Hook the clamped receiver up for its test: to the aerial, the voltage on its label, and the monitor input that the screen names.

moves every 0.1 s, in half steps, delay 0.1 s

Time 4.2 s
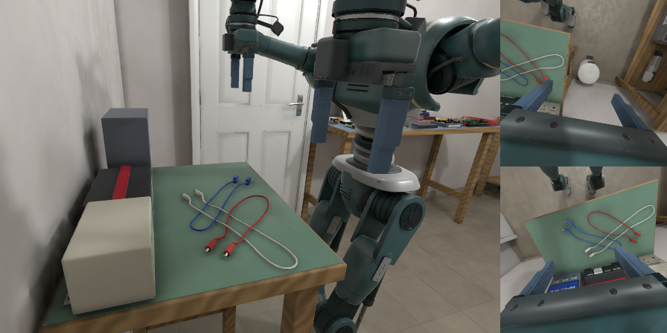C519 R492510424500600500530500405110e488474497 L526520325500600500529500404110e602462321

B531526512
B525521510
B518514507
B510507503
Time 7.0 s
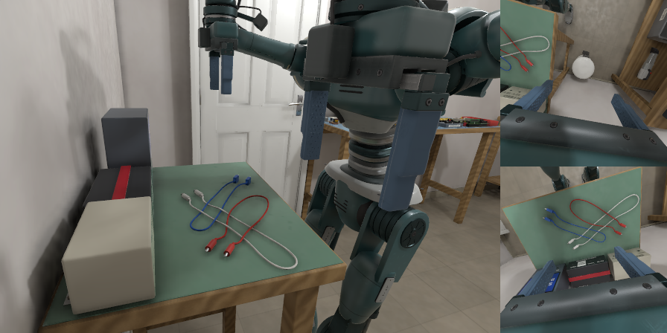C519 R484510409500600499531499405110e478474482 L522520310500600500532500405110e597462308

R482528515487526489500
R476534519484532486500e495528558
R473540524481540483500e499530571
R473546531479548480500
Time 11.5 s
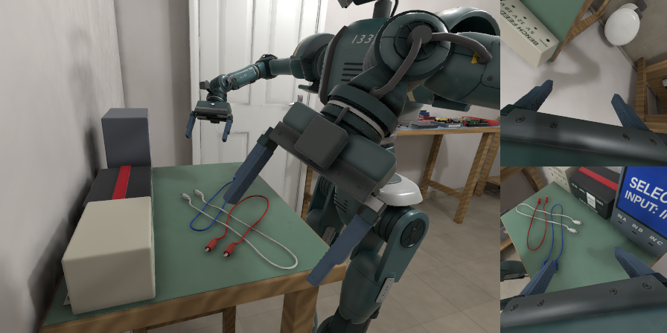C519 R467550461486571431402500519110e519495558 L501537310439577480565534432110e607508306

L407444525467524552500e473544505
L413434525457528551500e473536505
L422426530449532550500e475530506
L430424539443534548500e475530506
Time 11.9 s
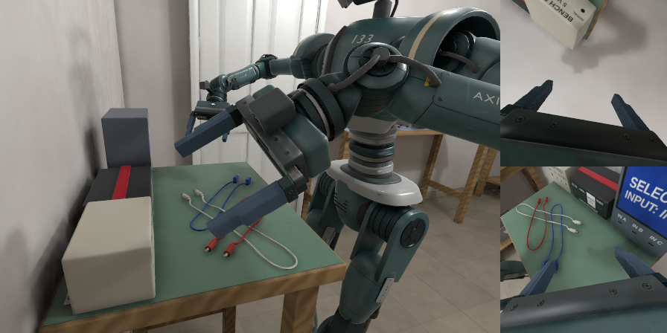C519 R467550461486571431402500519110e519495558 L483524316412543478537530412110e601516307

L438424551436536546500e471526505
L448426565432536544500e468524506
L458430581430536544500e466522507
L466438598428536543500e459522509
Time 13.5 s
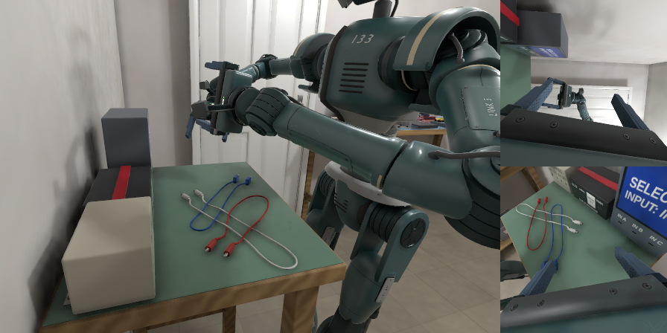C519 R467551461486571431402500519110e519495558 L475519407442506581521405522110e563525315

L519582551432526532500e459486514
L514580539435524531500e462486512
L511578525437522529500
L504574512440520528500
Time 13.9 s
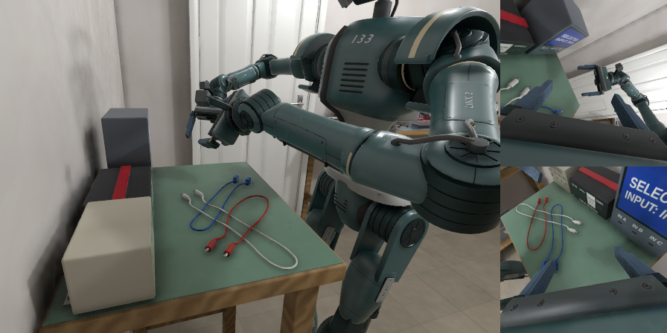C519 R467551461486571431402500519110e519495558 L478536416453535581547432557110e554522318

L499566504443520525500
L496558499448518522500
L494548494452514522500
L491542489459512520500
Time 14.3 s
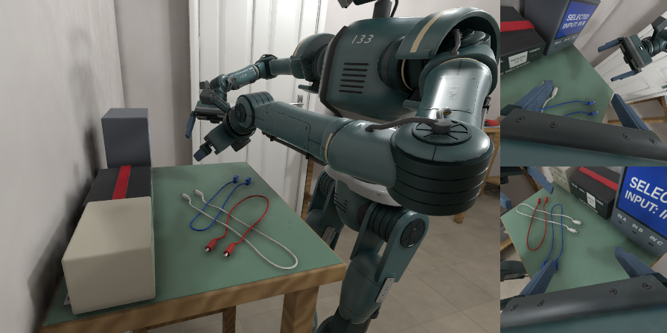C519 R467551461486571431402500519110e519495558 L478548415456558569564467569110e548519320

L490534486464510517500
L490528486468508514500
L489522488472506514500
L491516489477506511500
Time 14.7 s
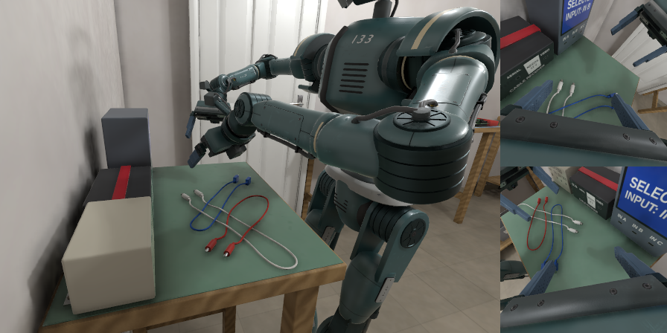C519 R467551461486571431402500519110e519495558 L476554412453568557572491569110e545517322

L494512492485504507500
L496506494490502503500
L499502497495502502500
L500500500
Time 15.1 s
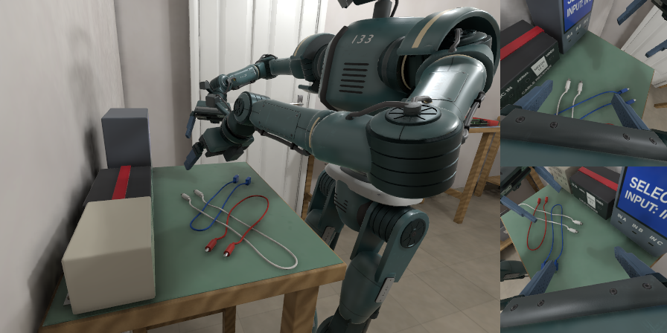C519 R467551461486571431402500519110e519495558 L475556411452571552574500568110e544516322

L500500500500500500500
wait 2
R500500500500500500460 L493510496500500500460
R500500500500500500460 L486522491500500500460
R500500500500500500460 L478536490500500500460
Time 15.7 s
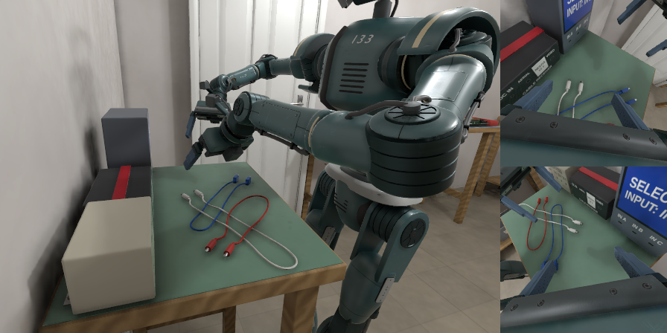C519 R467551461486571431402500519101e519495558 L474558410452571552574500568102e544517323

R500500500500500500460 L474544491502500501460
R500500500500500500460 L478538497502500501460e495508509
R500500500500500500460 L487522502500498500460e493504508
R500500500500500500460 L493508502500498500460
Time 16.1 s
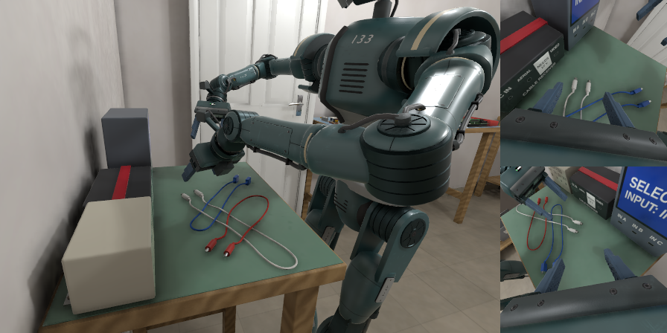C519 R467550461486571431402500519065e519495558 L469565409452570552574500568066e543519324

R500500500500500500463 L497504501500500500460
hold
hold
hold
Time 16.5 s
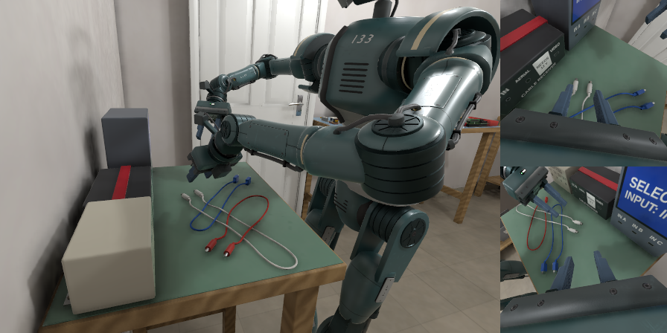C519 R467551461486571431402500519029e519495558 L469566409452570552573500568030e543519325

hold
hold
L512498502500498500500
L524498504500496500500
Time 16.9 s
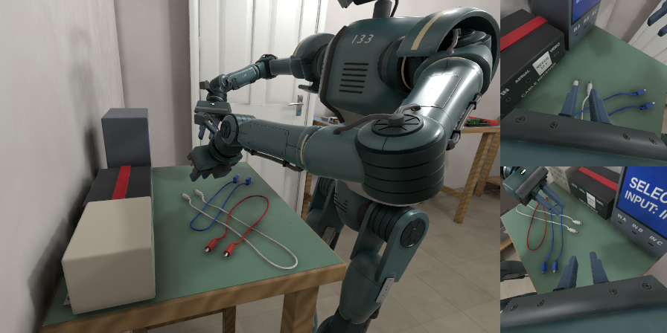C519 R467550461486571431402500519024e519495558 L469566409452570552573500568022e543520325

L530500506500496500500
L529500508500496500500
L517500506
hold
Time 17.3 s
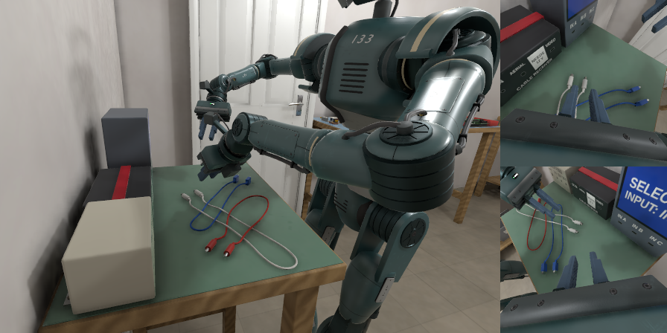C519 R467550461486571431402500519024e519495558 L475566411450570551571500570022e545522324

L500500500
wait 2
L494510506
L487522514
L477538524499502497500
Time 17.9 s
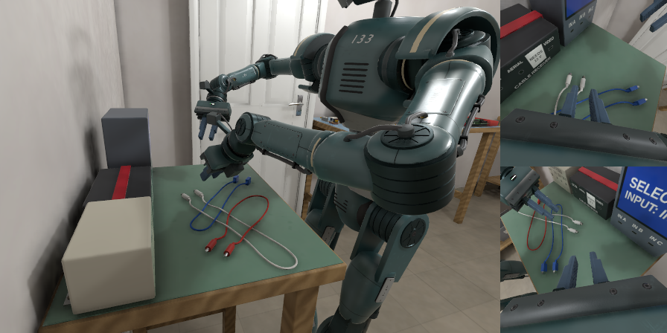C519 R467550461486571431402500519024e519495558 L474567412450571550571500570022e544523325

L473544531499504497500
L475546530500504500500
L480544521e483514526
L487536513e490510518
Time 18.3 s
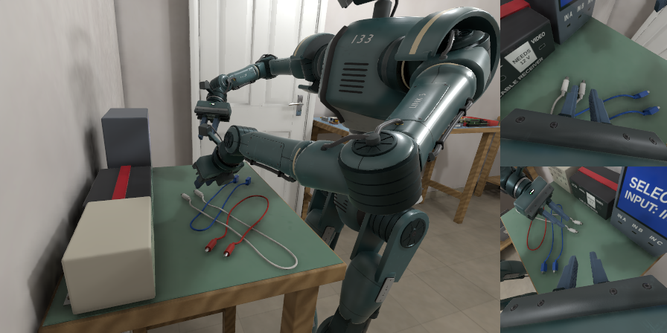C519 R467551461486571431402500519024e519495558 L469577417452571551573500568022e540527332

L491526508e495510513
L497518503
L500512500
hold
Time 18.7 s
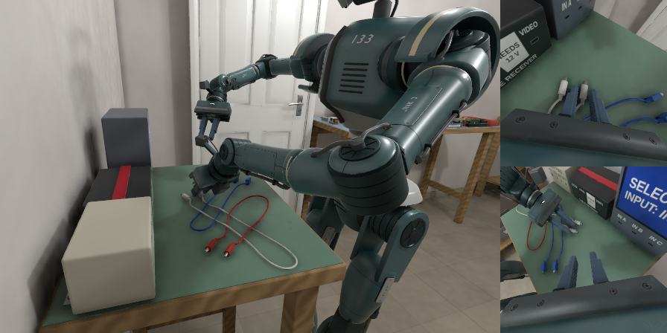C519 R467550461486571431402500520024e519495558 L468582418452571551573500569022e539529334

hold
hold
L500502500
L500504500
hold
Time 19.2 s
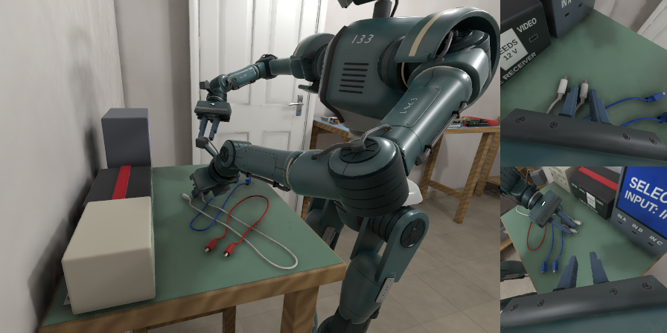C519 R467550461486571431402500519024e519495558 L468583418452571551573500569022e539529334

hold
L500504500
L500506500
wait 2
L497504503
L494500504
L494500506
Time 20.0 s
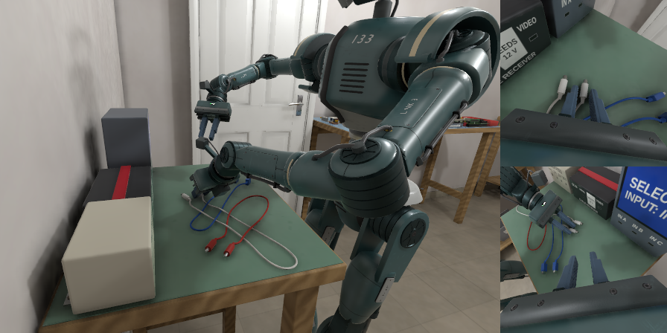C519 R467550461486571431402500519024e519495558 L468583418452571551573500569022e539529334

L496502505
hold
hold
hold
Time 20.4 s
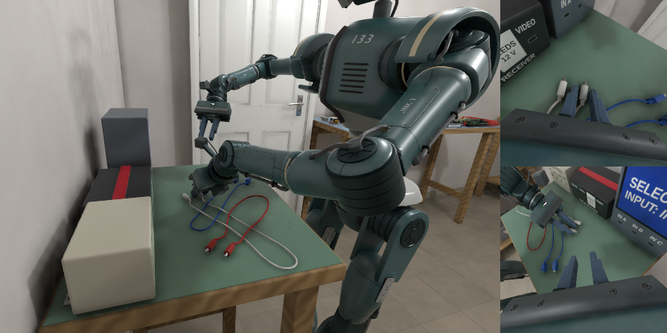C519 R467550461486571431402500519024e519495558 L467583419452571551573500569022e539529335

L500502500500502500478
hold
hold
hold
hold
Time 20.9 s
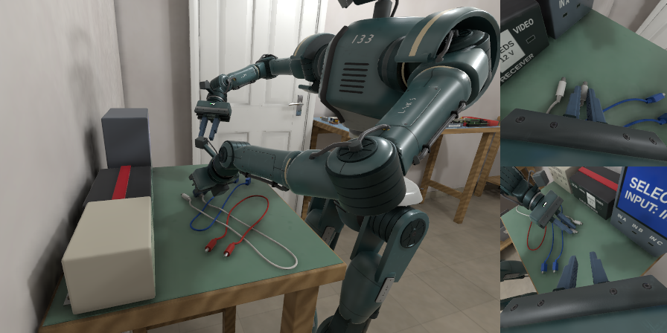C519 R467550461486571431402500519024e519495558 L467583419452571552573500568012e539529335

hold
L498496499500496500500
L500486500500494500500
L505468504500488500500
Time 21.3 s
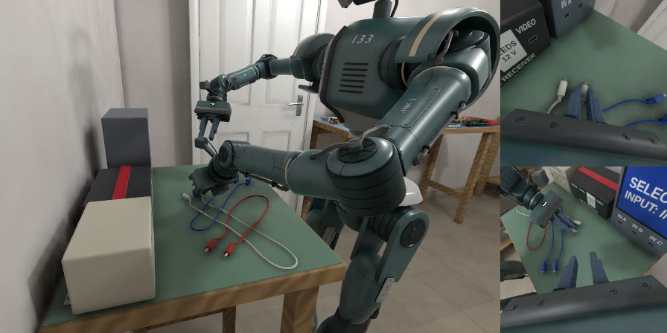C519 R467551461486571431402500519024e519495558 L467582419452571551572500569012e539529335

L508450503500478500500
L510446495500472500500
L513454481500468500500e511506493
L513468456502466501500e522504480
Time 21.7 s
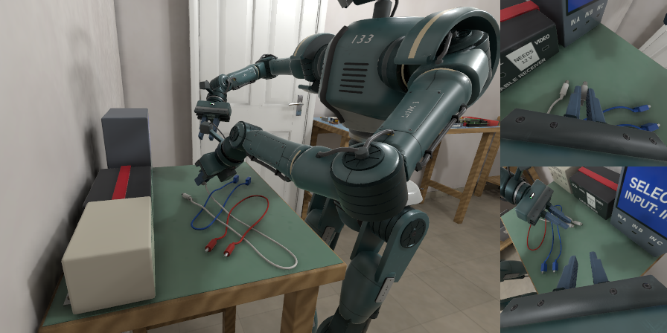C519 R467550461486571431402500519024e519495558 L469572418443571540558500582012e541531334

L516482427502466501500
L520494405502466501500
L521500395501468498500
L520504393501468498500e563492452
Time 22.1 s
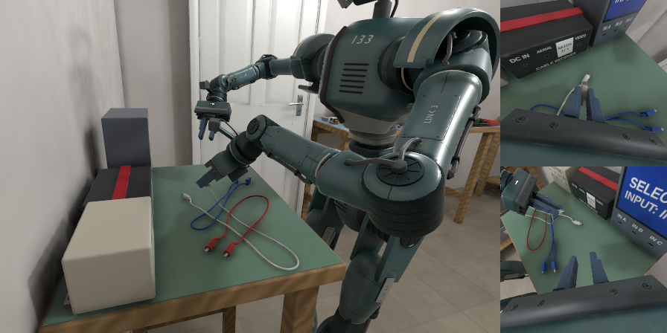C519 R467550461486571431402500519024e519495558 L474569400434571525536500593012e552532325

L519504390500468500500e562486454
L519504390500468500500e564484456
L520504391500468500500e564482463
L520502391500468500500e562480466
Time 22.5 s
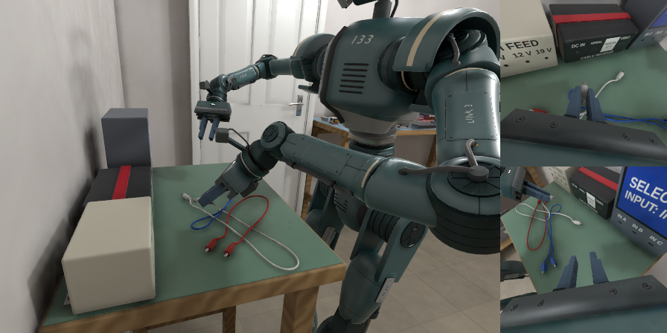C519 R467550461486571431402500519024e519495558 L478570376430571509513500599012e565528316

L520504391500468500500e559478469
L518504392501468498500e553476474
L515504393501466498500e548476478
L506508409500466500500e529486489
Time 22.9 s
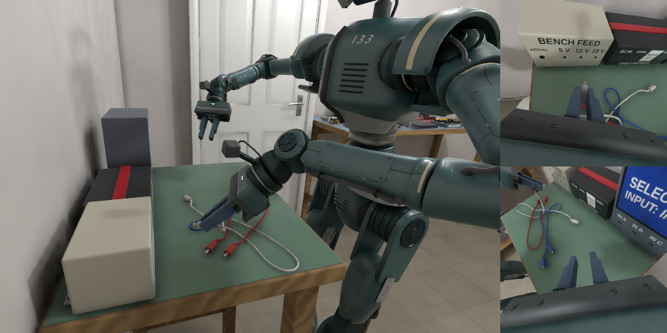C519 R467550461486571431402500519024e519495558 L483570353430571493489500599012e577523310

L494512432498468499500
L479512457498472499500
L467510474500478500500
L467506486500488500500
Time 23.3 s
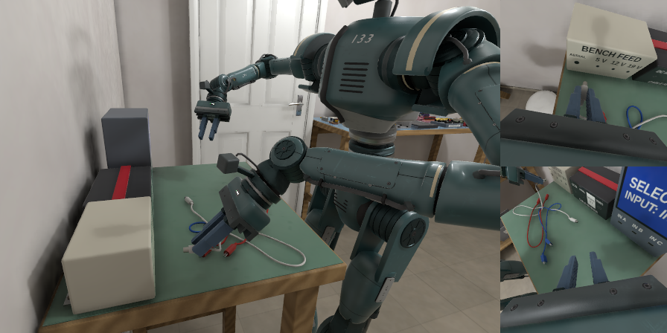C519 R467551461486571431402500520024e519495558 L480573343433571478469501595012e575525311

L475502492
L487500495
L494500500
hold
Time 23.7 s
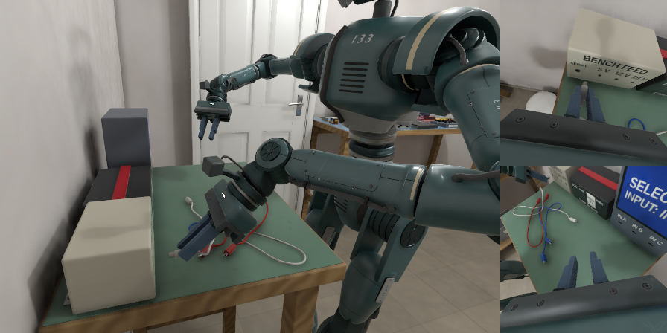C519 R467550461486571431402500519024e519495558 L476573341434571477468501595012e573526312

hold
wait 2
L501502492500498500500
L499506485
L497508478501498503500
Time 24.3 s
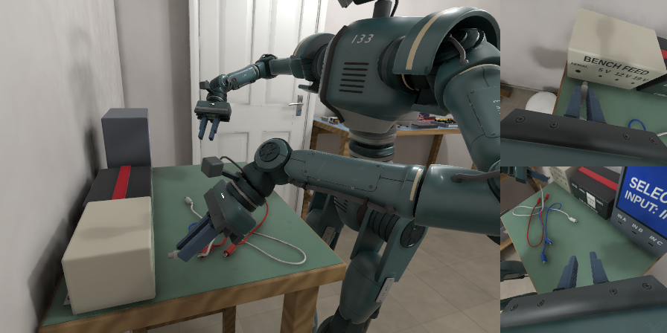C519 R467550461486571431402500519024e519495558 L476573340434571476467501594012e573526312

L496508475501496503500
L496506480
L494502487
hold
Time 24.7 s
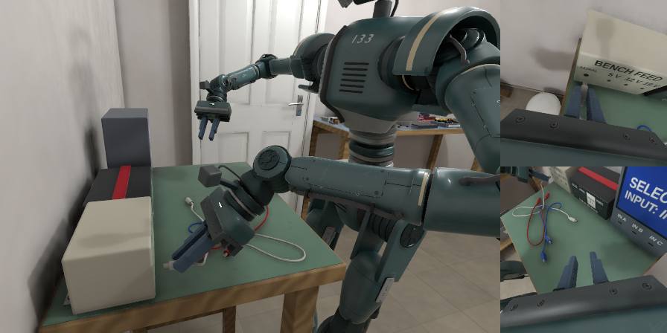C519 R467550461486571431402500519024e519495558 L476575336433570475465500594012e574526312

L496498499499500502500
hold
hold
hold
L494500498
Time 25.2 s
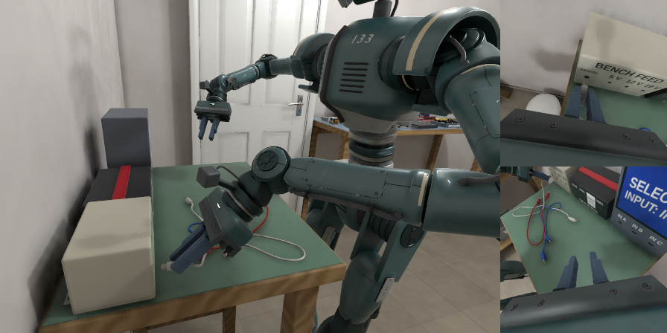C519 R467550461486571431402500519024e519495558 L475574336433570475465500594012e574526312

L488500498
L484500497
L486500497
L487498495
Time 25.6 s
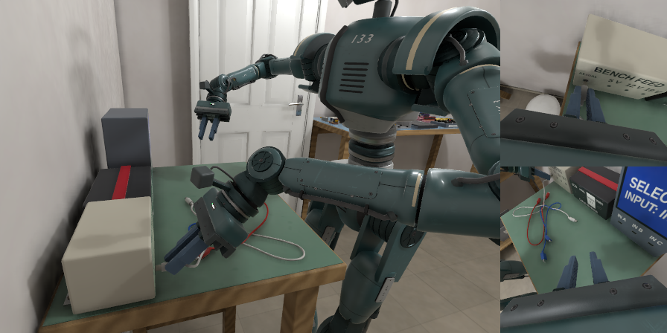C519 R467551461486571431402500519024e519495558 L472575335433570475465500594012e572526313

L484498492
L476498490498500499500
L468498487
L463498485
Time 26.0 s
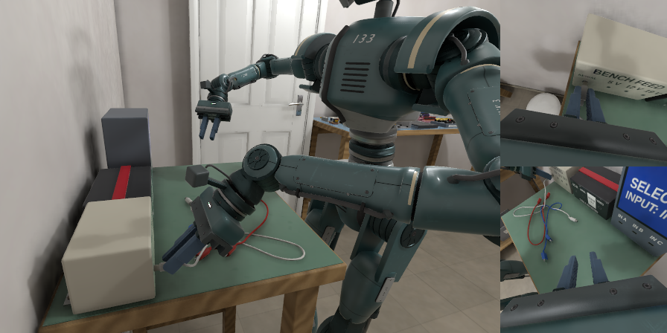C519 R468550461486570430402499519024e519495558 L472574335435572476465500594012e571526313

L459498484
L458496481
L462496483
L467496485
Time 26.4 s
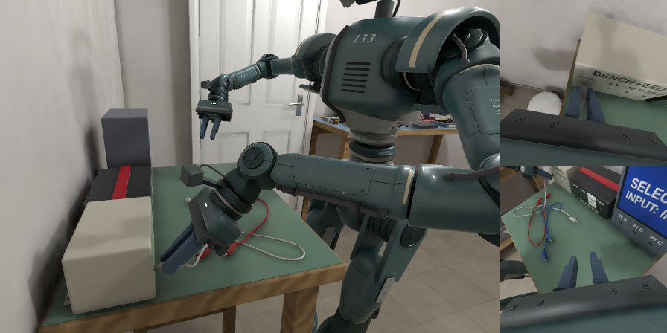C519 R468550461486570430402499519024e519495558 L471575335437574476465501594012e570526313

L474496489
L482498492
L487498494
L489498494
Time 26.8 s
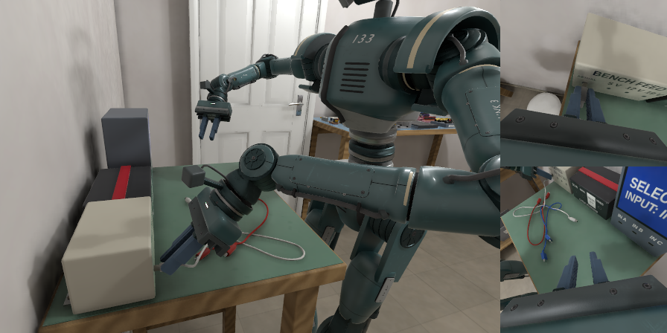C519 R467550461486571431402500520024e519495558 L471575335435572475465501594012e571527313

hold
hold
L495496496
L504494501e504494495
L514494515499502504500
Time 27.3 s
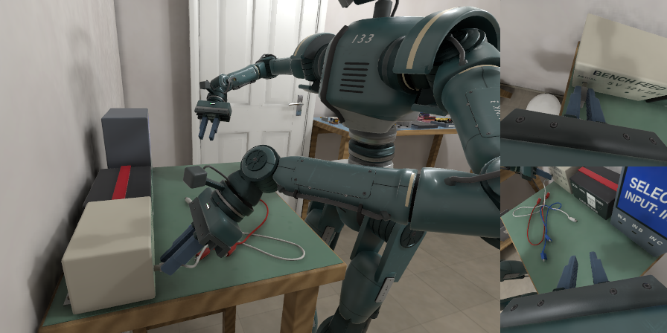C519 R467550461486571431402500520024e519495558 L471575335434571475465500594012e571526313

L523496537499506502500
L517500563500510500500
L504502586501516498500
L501502596501518498500e464512517
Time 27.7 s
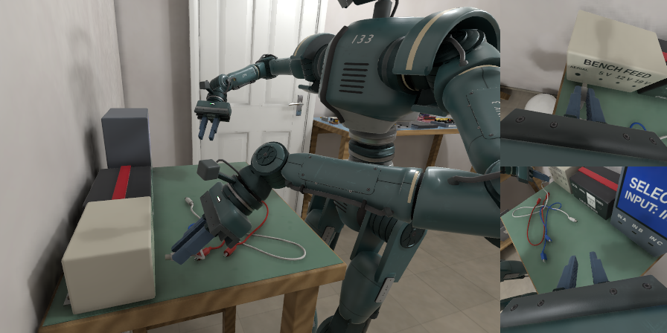C519 R467550461486571431402500519024e519495558 L474574342432570478469500595012e572527313

L507502597500520500500e446472505
L513504591500518500500e426430494
L518506582501516498500e410402499
L521508575501514496500e403390513
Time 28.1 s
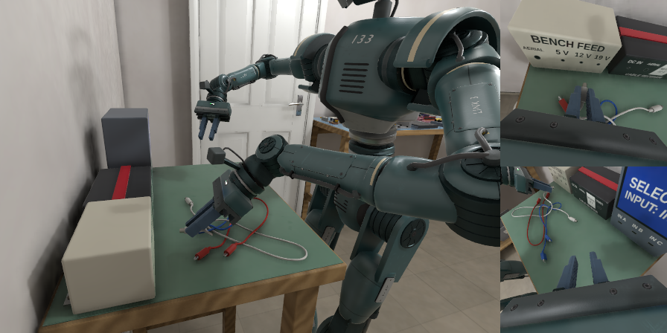C519 R467550461486571431402500520024e519495558 L475574363430570487482500598012e560522315

L525510568499514496500e393374535
L529510563499512496500e384358566
L530510555498510495500e398378581
L534508562498510495500e412404597
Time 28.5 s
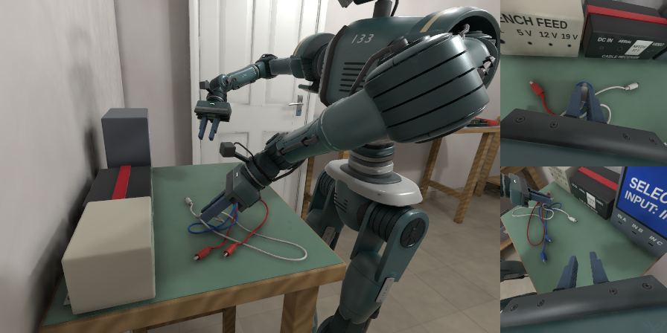C519 R467550461486571431402500519024e519495558 L479575379429570494491499600012e538497322

L541510573499512496500e421426615
L527514564499512497500e437446611
L507526547498508499500e453472600
L491530526e467484579
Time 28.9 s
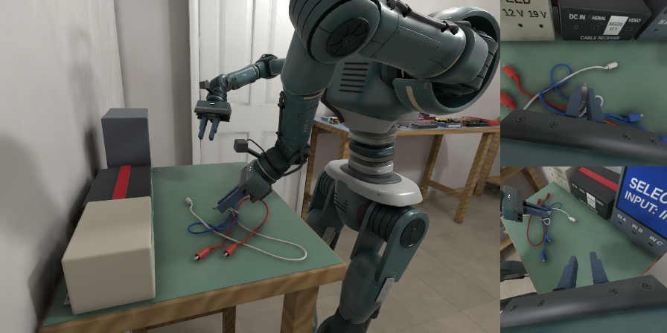C519 R467551461486571431402500519024e519495558 L484577394429571500501500600012e519480349

L483530513501500498500e481500549
L484520503
L491514501
L491516501
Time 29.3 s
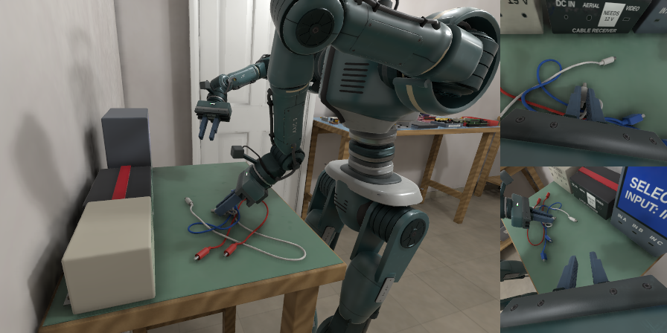C519 R468550461486571431402500519024e519495558 L483581397429571500501500600012e517479356

hold
hold
L491516501501502498514
hold
hold
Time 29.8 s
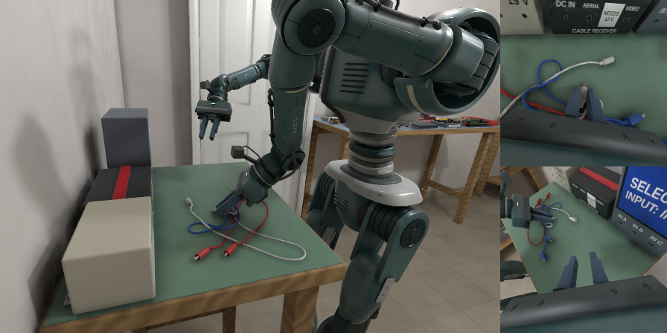C519 R468550461486571431402500519024e519495558 L482581396429571500501501600021e517479355

hold
L494514513
L494506511
L501494511
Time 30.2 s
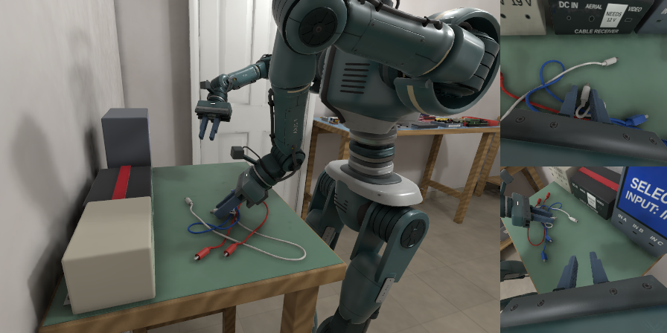C519 R467550461486571431402500519024e519495558 L482581396430571500501501600024e518479355

L514476509502502501500e510496472
L529458501e520498448
L543450498e526502437
L542458500e524510449
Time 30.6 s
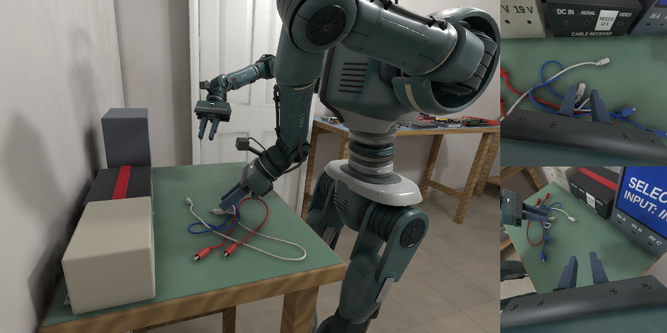C519 R467550461486571431402500520024e519495558 L488573397430571501502500600026e521478346

L530472500e517508462
L515484501e512512479
L506492500e508512484
Le507518486
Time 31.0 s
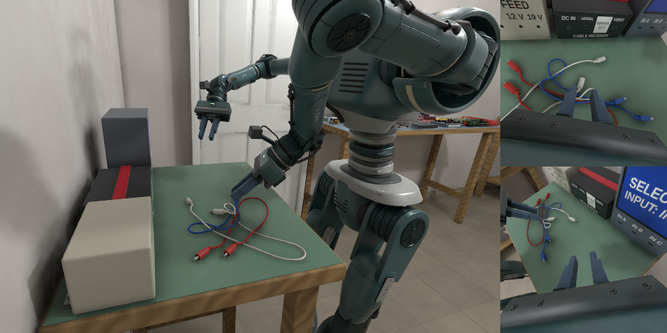C519 R467550461486571431402500519024e519495558 L492569397430571501502500600026e524480340

L500500500502500501500
L499500502e504514493
Le503508492
hold
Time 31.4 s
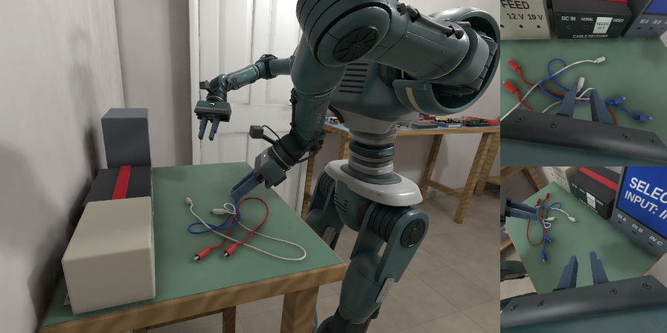C519 R467550461486571431402500519024e519495558 L492569397430571502502500600026e525483338

hold
hold
L490510499499504502496e503508492
L481520500500506500500e490488522
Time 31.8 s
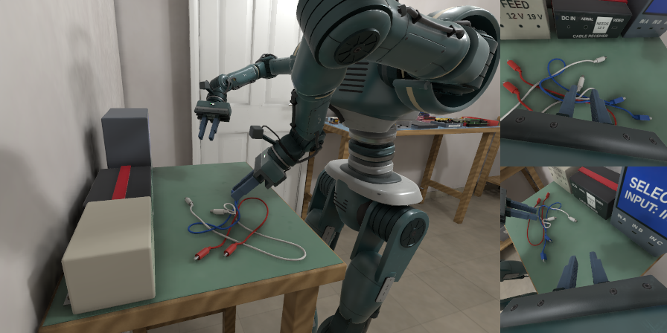C519 R467551461486571431402500519024e519495558 L492570397429571502503500600025e525484338

R500500500 L479526499499506497500e464426593
L482516496497502497500e464410612
L490504492496500499500e484450564
hold
